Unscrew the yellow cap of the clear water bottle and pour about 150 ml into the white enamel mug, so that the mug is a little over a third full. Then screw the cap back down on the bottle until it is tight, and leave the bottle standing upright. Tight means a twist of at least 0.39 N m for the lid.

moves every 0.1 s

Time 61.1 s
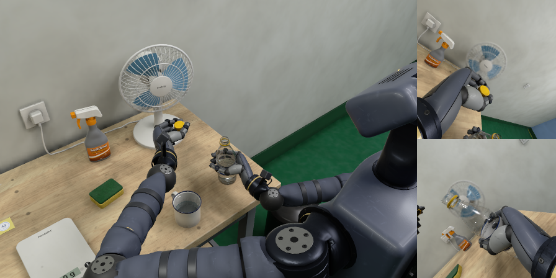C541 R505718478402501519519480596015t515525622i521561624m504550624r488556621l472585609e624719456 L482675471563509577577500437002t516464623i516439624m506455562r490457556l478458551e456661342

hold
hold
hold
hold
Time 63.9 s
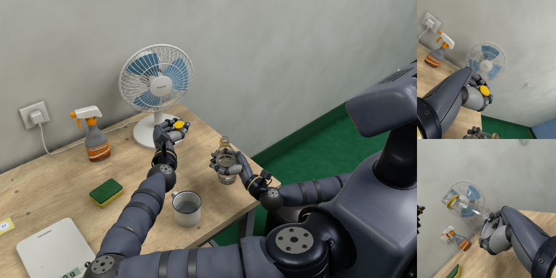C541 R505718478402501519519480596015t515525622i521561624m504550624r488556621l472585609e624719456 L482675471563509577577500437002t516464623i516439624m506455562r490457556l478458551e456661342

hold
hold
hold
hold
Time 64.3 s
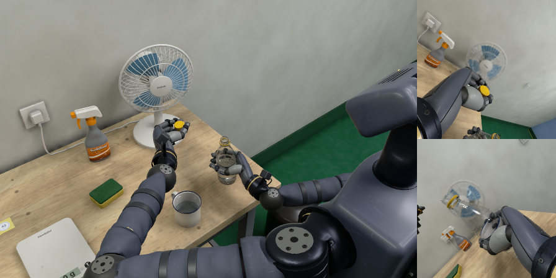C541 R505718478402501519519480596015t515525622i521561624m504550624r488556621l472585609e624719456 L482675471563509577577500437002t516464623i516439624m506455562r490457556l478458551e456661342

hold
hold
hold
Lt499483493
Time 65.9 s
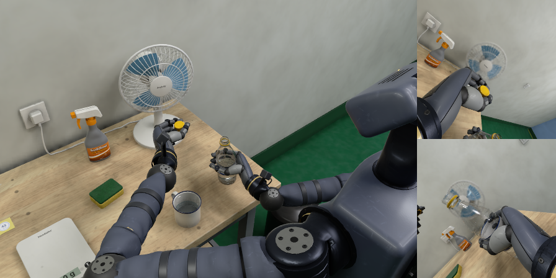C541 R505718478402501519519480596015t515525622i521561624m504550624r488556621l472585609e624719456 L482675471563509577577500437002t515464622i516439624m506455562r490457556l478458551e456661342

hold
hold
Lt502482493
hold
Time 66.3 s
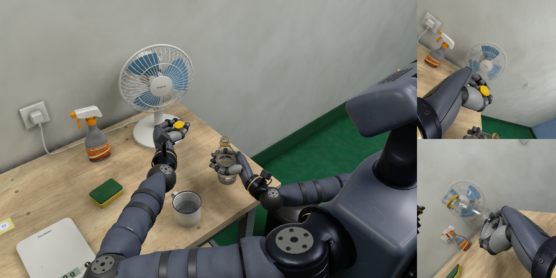C541 R505718478402501519519480596015t515525622i521561624m504550624r488556621l472585609e624719456 L482675471563509577577500437002t515464622i516439624m506455562r490457556l478458551e456661342

hold
hold
hold
hold
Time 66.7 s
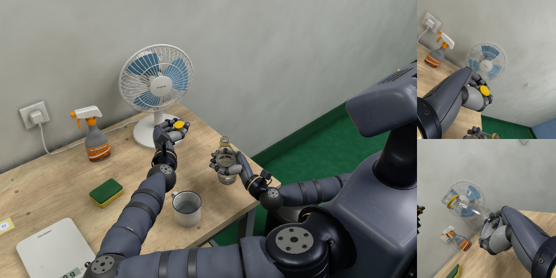C541 R505718478402501519519480596015t515525622i521561624m504550624r488556621l472585609e624719456 L482675471563509577577500437002t516464622i516439624m506455562r490457556l478458551e456661342

hold
hold
hold
hold
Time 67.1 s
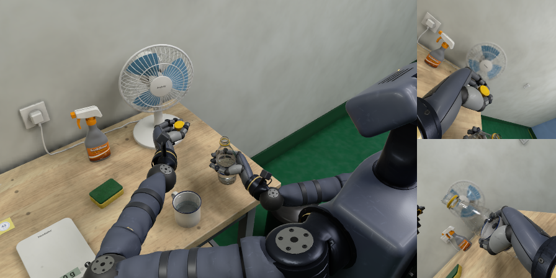C541 R505718478402501519519480596015t515525622i521561624m504550624r488556621l472585609e624719456 L482675471563509577577500437002t516464622i516439624m506455562r490457556l478458551e456661342

hold
hold
hold
hold
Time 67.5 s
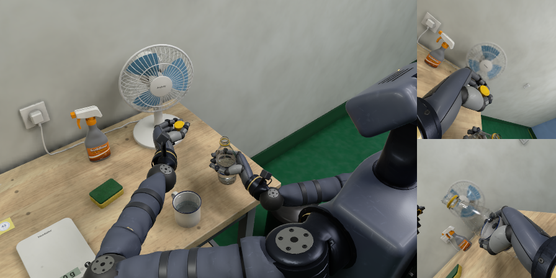C541 R505718478402501519519480596015t515525622i521561624m504550624r488556621l472585609e624719456 L482675471563509577577500437002t516464622i516439624m506455562r490457556l478458551e456661342

hold
hold
hold
hold
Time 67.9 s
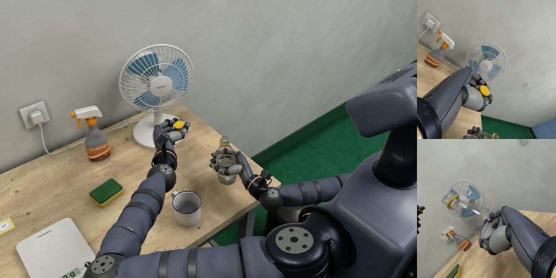C541 R505718478402501519519480596015t515525622i521561624m504550624r488556621l472585609e624719456 L482675471563509577577500437002t516464622i516439624m506455562r490457556l478458551e456661342

hold
hold
hold
hold
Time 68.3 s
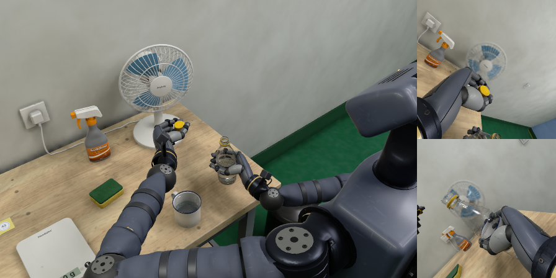C541 R505718478402501519519480596015t515525622i521561624m504550624r488556621l472585609e624719456 L482675471563509577577500437002t516464622i516439624m506455562r490457556l478458551e456661342

hold
hold
hold
hold
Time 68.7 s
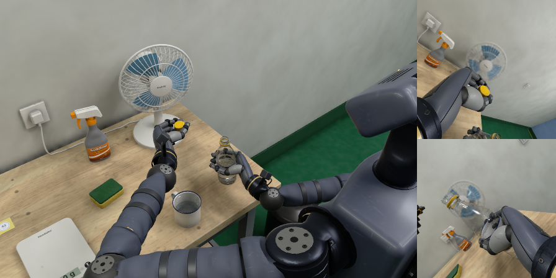C541 R505718478402501519519480596015t515525622i521561624m504550624r488556621l472585609e624719456 L482675471563509577577500437002t516464622i516439624m506455562r490457556l478458551e456661342

hold
hold
hold
hold
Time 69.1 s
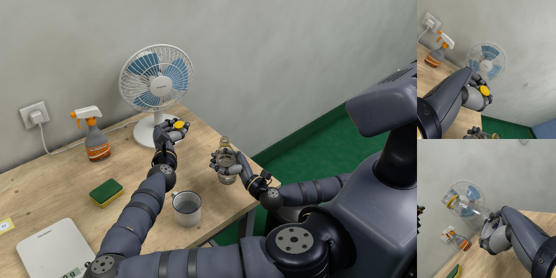C541 R505718478402501519519480596015t515525622i521561624m504550624r488556621l472585609e624719456 L482675471563509577577500437002t516464622i516439624m506455562r490457556l478458551e456661342

hold
hold
hold
hold
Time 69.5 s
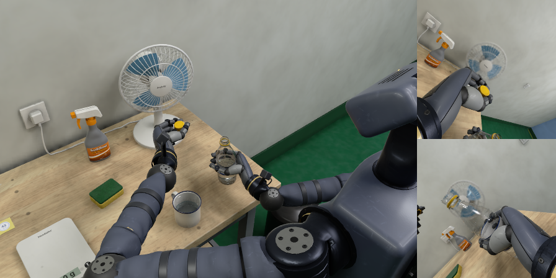C541 R505718478402501519519480596015t515525622i521561624m504550624r488556621l472585609e624719456 L482675471563509577577500437002t516464622i516439624m506455562r490457556l478458551e456661342

hold
hold
hold
hold
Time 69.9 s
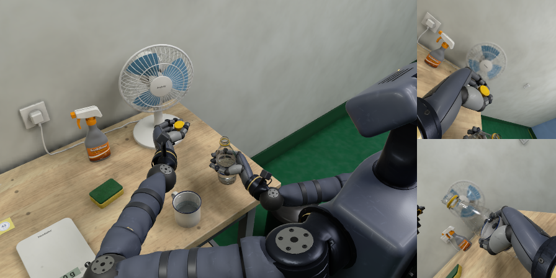C541 R505718478402501519519480596015t515525622i521561624m504550624r488556621l472585609e624719456 L482675471563509577577500437002t516464622i516439624m506455562r490457556l478458551e456661342

hold
hold
hold
hold
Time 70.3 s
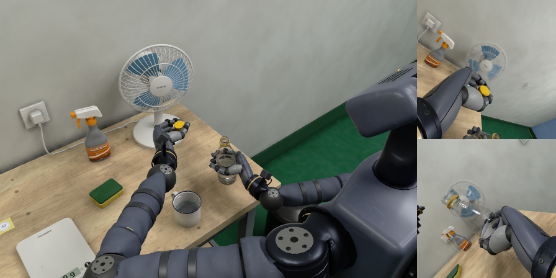C541 R505718478402501519519480596015t515525622i521561624m504550624r488556621l472585609e624719456 L482675471563509577577500437002t516464622i516439624m506455562r490457556l478458551e456661342

hold
hold
hold
hold
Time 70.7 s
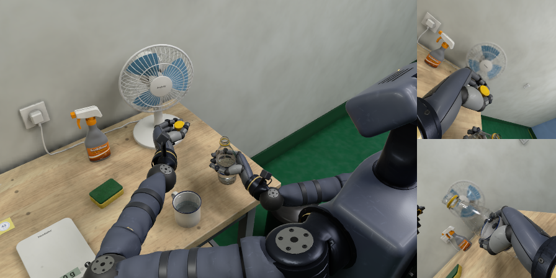C541 R505718478402501519519480596015t515525622i521561624m504550624r488556621l472585609e624719456 L482675471563509577577500437002t516464622i516439624m506455562r490457556l478458551e456661342

hold
hold
hold
hold
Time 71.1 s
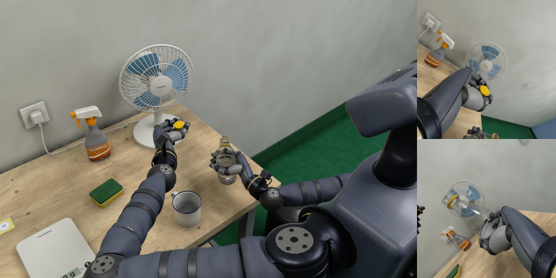C541 R505718478402501519519480596015t515525622i521561624m504550624r488556621l472585609e624719456 L482675471563509577577500437002t516464622i516439624m506455562r490457556l478458551e456661342

hold
hold
hold
hold
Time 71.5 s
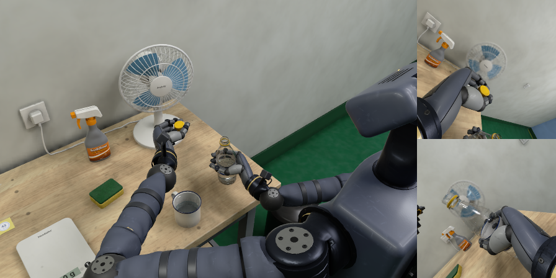C541 R505718478402501519519480596015t515525622i521561624m504550624r488556621l472585609e624719456 L482675471563509577577500437002t516464622i516439624m506455562r490457556l478458551e456661342

hold
hold
hold
hold
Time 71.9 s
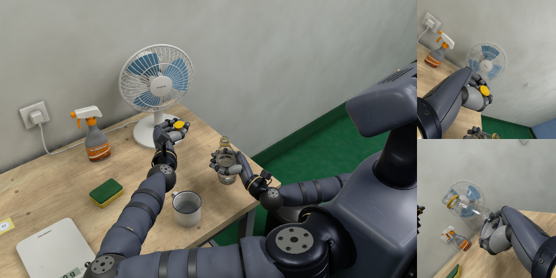C541 R505718478402501519519480596015t515525622i521561624m504550624r488556621l472585609e624719456 L482675471563509577577500437002t516464622i516439624m506455562r490457556l478458551e456661342

hold
hold
hold
hold
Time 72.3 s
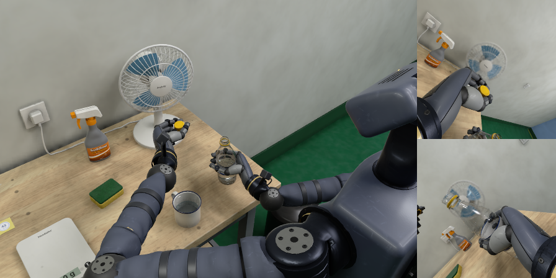C541 R505718478402501519519480596015t515525622i521561624m504550624r488556621l472585609e624719456 L482675471563509577577500437002t516464622i516439624m506455562r490457556l478458551e456661342

hold
hold
hold
L510499500500498500500
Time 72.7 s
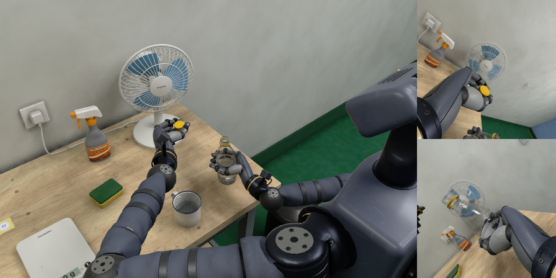C541 R505718478402501519519480596015t515525622i521561624m504550624r488556621l472585609e624719456 L482675471563509577577500437002t516464622i516439624m506455562r490457556l478458551e456661342

R499499499499500501500 L521499500500495500500
R499499499e497499502 L533499501500492500500
R499500499499500501500 L541501501500490500500
R499500500500500501500 L545505501500487500500
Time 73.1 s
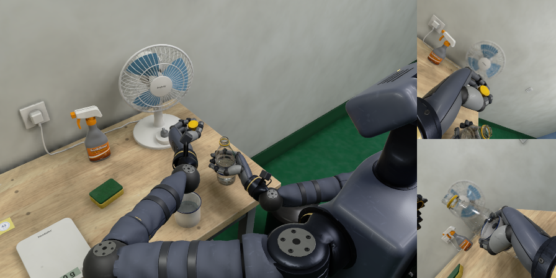C541 R504718478402499519519481596015t515525622i521561624m504550624r488556621l472585609e623719456 L494675472555508583584500445002t516464622i516439624m506455562r490457556l478458551e455658349

L544509501500485500500e507509544
R500499500500500500500 L539514500500482500500
L533516500500481500500
L522515500500487500500
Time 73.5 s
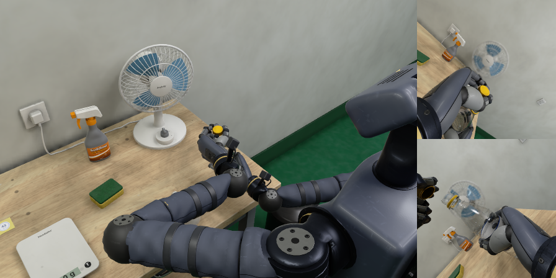C541 R504718478402499519519482596015t515525622i521561624m504550624r488556621l472585609e623719456 L510680472532509594595500467002t516464622i516439624m506455562r490457556l478458551e460666369

L510511501500493500500
L502509501
L501506500
hold
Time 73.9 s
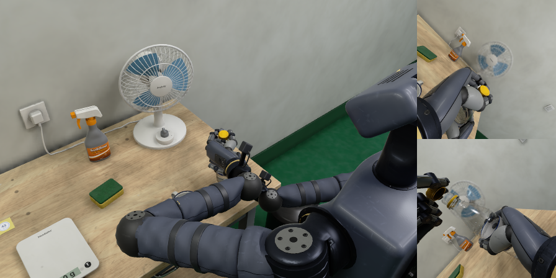C541 R504718478402499519519482596015t515525622i521561624m504550624r488556621l472585609e623719456 L513685473526509596596500473002t516464622i516439624m506455562r490457556l478458551e463670374

hold
L500500500
L500500500
hold
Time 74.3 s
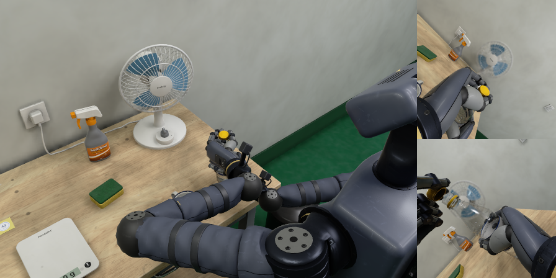C541 R504718478402499519519482596015t515525622i521561624m504550624r488556621l472585609e623719456 L513685473527509596596500473002t516464622i516439624m506455562r490457556l478458551e463670373

hold
hold
hold
hold
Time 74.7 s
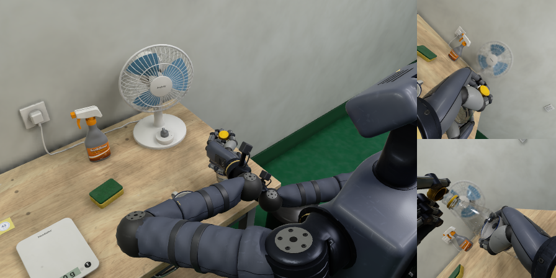C541 R504718478402499519519482596015t515525622i521561624m504550624r488556621l472585609e623719456 L513685473527509596596500473002t516464622i516439624m506455562r490457556l478458551e463670374

hold
hold
hold
hold
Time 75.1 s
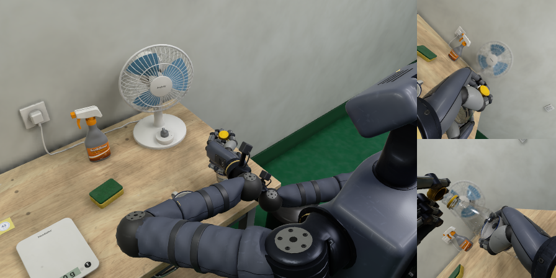C541 R504718478402499519519482596015t515525622i521561624m504550624r488556621l472585609e623719456 L513685473527509596596500473002t516464622i516439624m506455562r490457556l478458551e463670374

hold
hold
hold
hold
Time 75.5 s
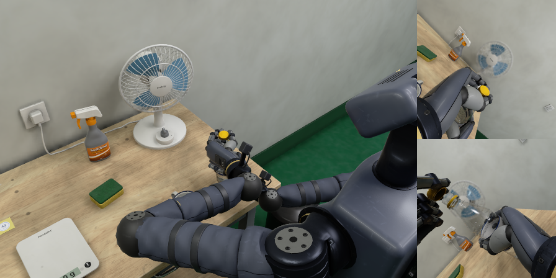C541 R504718478402499519519482596015t515525622i521561624m504550624r488556621l472585609e623719456 L513685473527509596596500473002t516464622i516439624m506455562r490457556l478458551e463670374

hold
hold
hold
hold
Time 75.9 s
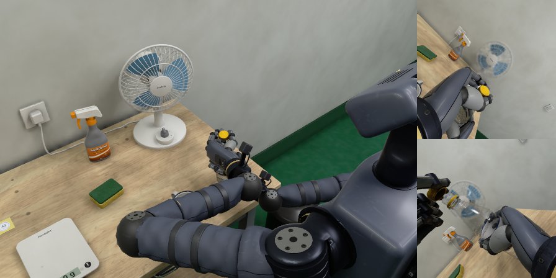C541 R504718478402499519519482596015t515525622i521561624m504550624r488556621l472585609e623719456 L513685473527509596596500473002t516464622i516439624m506455562r490457556l478458551e463670374

hold
hold
hold
hold
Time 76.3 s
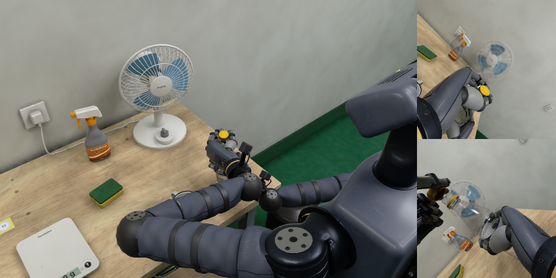C541 R504718478402499519519482596015t515525622i521561624m504550624r488556621l472585609e623719456 L513685473527509596596500473002t516464622i516439624m506455562r490457556l478458551e463670374

hold
hold
hold
hold
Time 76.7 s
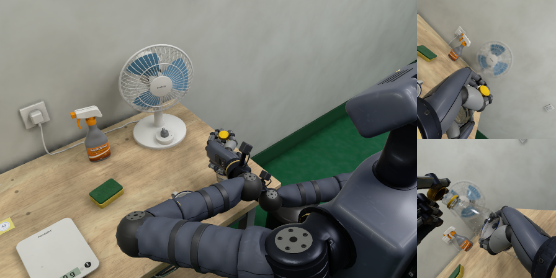C541 R504718478402499519519482596015t515525622i521561624m504550624r488556621l472585609e623719456 L513685473527509596596500473002t516464622i516439624m506455562r490457556l478458551e463670374

hold
hold
hold
hold
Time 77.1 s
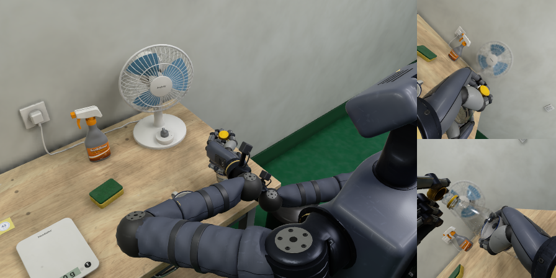C541 R504718478402499519519482596015t515525622i521561624m504550624r488556621l472585609e623719456 L513685473527509596596500473002t516464622i516439624m506455562r490457556l478458551e463670374

hold
hold
hold
hold
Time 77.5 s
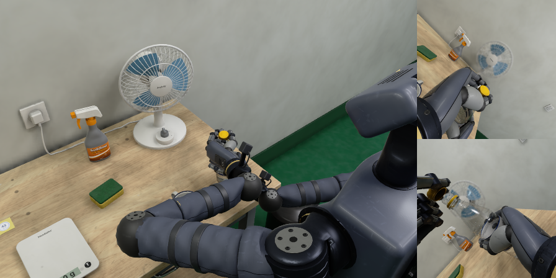C541 R504718478402499519519482596015t515525622i521561624m504550624r488556621l472585609e623719456 L513685473527509596596500473002t516464622i516439624m506455562r490457556l478458551e463670374

hold
hold
hold
hold
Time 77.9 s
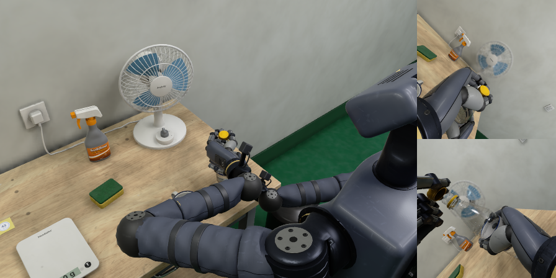C541 R504718478402499519519482596015t515525622i521561624m504550624r488556621l472585609e623719456 L513685473527509596596500473002t516464622i516439624m506455562r490457556l478458551e463670374

hold
hold
hold
hold
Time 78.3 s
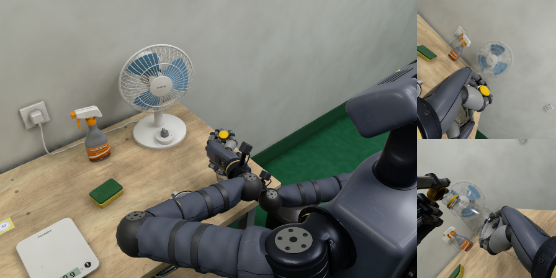C541 R504718478402499519519482596015t515525622i521561624m504550624r488556621l472585609e623719456 L513685473527509596596500473002t516464622i516439624m506455562r490457556l478458551e463670374

hold
hold
hold
hold
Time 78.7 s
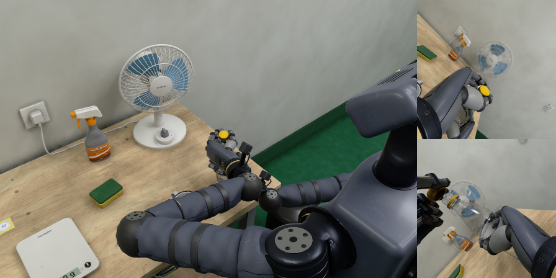C541 R504718478402499519519482596015t515525622i521561624m504550624r488556621l472585609e623719456 L513685473527509596596500473002t516464622i516439624m506455562r490457556l478458551e463670374

hold
hold
hold
hold
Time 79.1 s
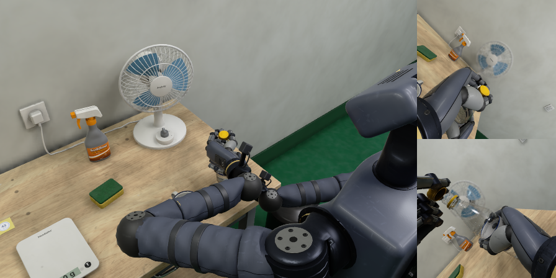C541 R504718478402499519519482596015t515525622i521561624m504550624r488556621l472585609e623719456 L513685473527509596596500473002t516464622i516439624m506455562r490457556l478458551e463670374

hold
hold
hold
hold
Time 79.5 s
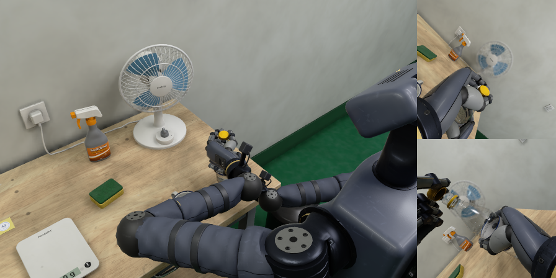C541 R504718478402499519519482596015t515525622i521561624m504550624r488556621l472585609e623719456 L513685473527509596596500473002t516464622i516439624m506455562r490457556l478458551e463670374

hold
hold
hold
hold
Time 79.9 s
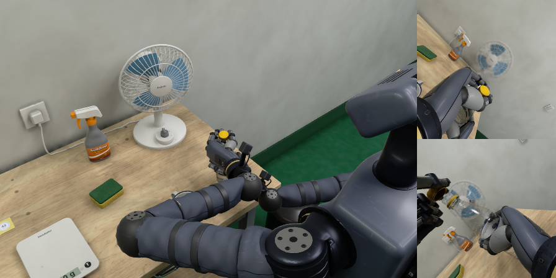C541 R504718478402499519519482596015t515525622i521561624m504550624r488556621l472585609e623719456 L513685473527509596596500473002t516464622i516439624m506455562r490457556l478458551e463670374

hold
hold
hold
hold
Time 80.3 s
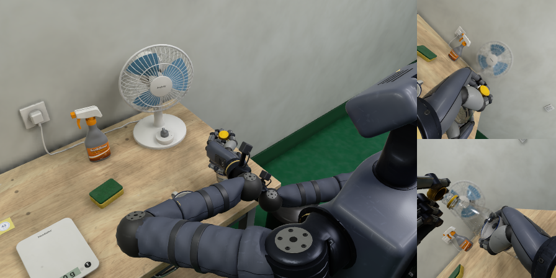C541 R504718478402499519519482596015t515525622i521561624m504550624r488556621l472585609e623719456 L513685473527509596596500473002t516464622i516439624m506455562r490457556l478458551e463670374

hold
hold
hold
hold
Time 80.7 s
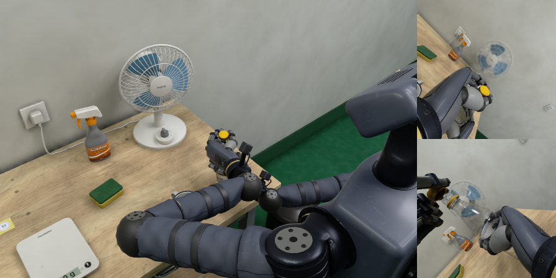C541 R504718478402499519519482596015t515525622i521561624m504550624r488556621l472585609e623719456 L513685473527509596596500473002t516464622i516439624m506455562r490457556l478458551e463670374

hold
hold
hold
L501502500
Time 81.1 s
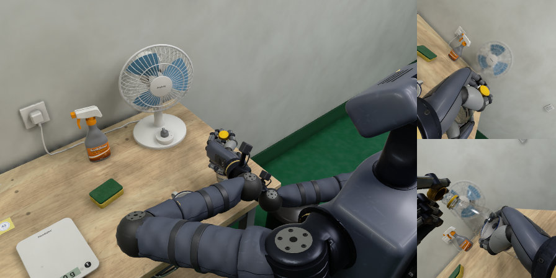C541 R504718478402499519519482596015t515525622i521561624m504550624r488556621l472585609e623719456 L513685473527509596596500473002t516464622i516439624m506455562r490457556l478458551e463670374

L502504501
L502505501
L502506501
L501507501
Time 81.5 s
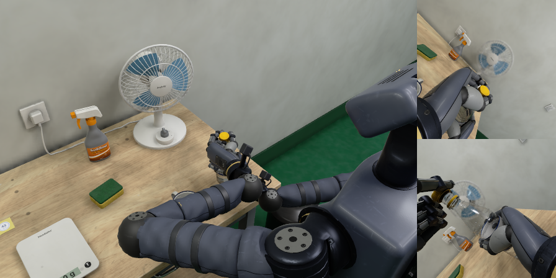C541 R504718478402499519519482596015t515525622i521561624m504550624r488556621l472585609e623719456 L513687474526509596596500473002t516464622i516439624m506455562r490457556l478458551e464672374

L501506501
L501504500
L501503500
L500502500e500498501
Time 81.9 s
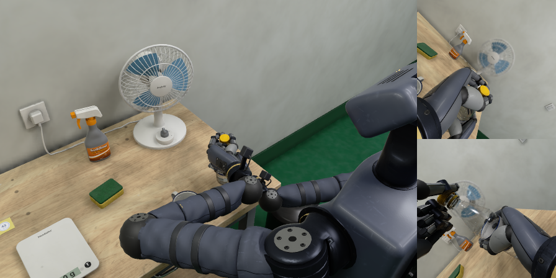C541 R504718478402499519519482596015t515525622i521561624m504550624r488556621l472585609e623719456 L514689474527509596596500473002t516464622i516439624m506455562r490457556l478458551e465673374

L500501500e500498501
Le500499501
L501501500
hold
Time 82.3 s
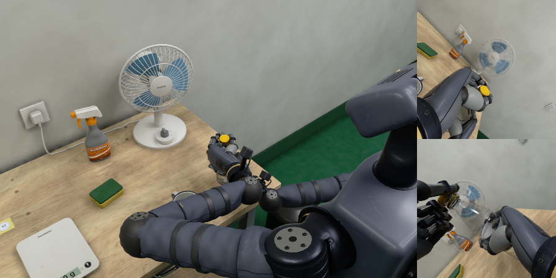C541 R504718478402499519519482596015t515525622i521561624m504550624r488556621l472585609e623719456 L513689474527509596596500473002t516464622i516439624m506455562r490457556l478458551e465673375

hold
hold
hold
hold
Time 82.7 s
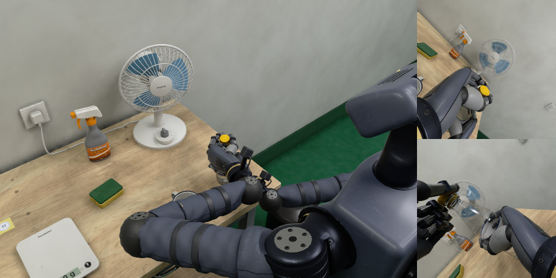C541 R504718478402498519519482596015t515525622i521561624m504550624r488556621l472585609e623719456 L514689474527509596596500473002t516464622i516439624m506455562r490457556l478458551e465673375

hold
R501499498499496498500 L500500500500505500500
R501499497498490496500 L500500500500510500500
R502500495497484494500 L500500499501516500500
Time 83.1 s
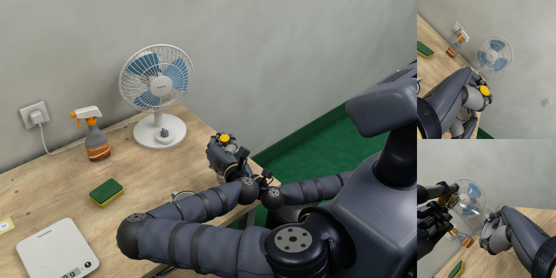C541 R504718477401501512512483598015t515525622i521561624m504550624r488556621l472585609e626718458 L514689474533509594594500467002t516464622i516439624m506455562r490457556l478458551e463671372

R504501493495479492500 L500501499501521500500
R505501490493473491500e526472532 L499501499500528500500
R505500488492470491500e523467534 L500500499500531500500
R504500490492473494500e516473525 L499500498499527501500
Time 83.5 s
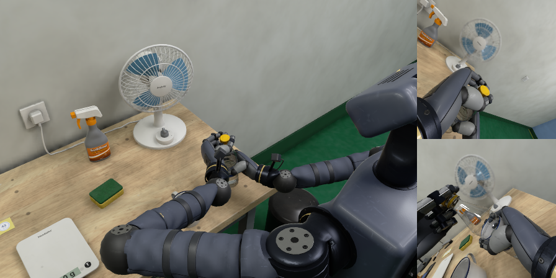C541 R506719472404511475474493596015t515525622i521561624m504550624r488556621l472585609e636708470 L515689473566508575575501434002t516464622i516439624m506455562r490457556l478458551e458666360

R503500492493479497500t503518497i499491498m500494498r500499500 L500501498498522501500
R502500493494483498500 L501500498499519502500
R501500493494484498500 L502500499499517502500
R500500495495486499500 L502500500499514503500
